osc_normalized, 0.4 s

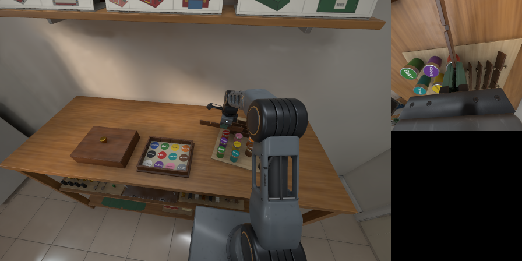R 583 93 990, 8 8 -99, 99 -13 7, 4. Base. Camera 18 176 1569, 66 8 -75, 13 -99 0

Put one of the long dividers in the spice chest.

[-0.351, 0.464, 0.026, -0.003, 0.026, 0.060, 0.99, 0.000, 0.000, 0.000]
